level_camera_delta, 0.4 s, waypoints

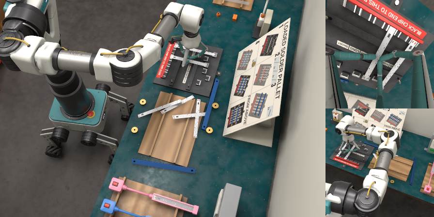R 69 1255 878, -2 100 0, 36 0 93, 7, tips 0 -17 167, 5 3 167, -6 4 167. Base. Camera 1253, -3 89 46, 100 4 0

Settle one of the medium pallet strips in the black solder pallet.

R500501500500500500502t500501499i505502500m497502500 B500500500
